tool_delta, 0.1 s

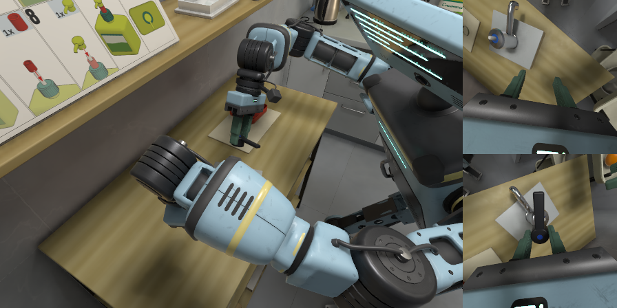R 21 483 533, -18 89 -41, -58 -43 -69, 32. L -67 485 315, 13 95 29, -10 30 -95, 56. Base. Camera 698, 0 71 70, 100 0 0

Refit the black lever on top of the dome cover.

R500505511510497485468 L493529501483494498500 B500500500
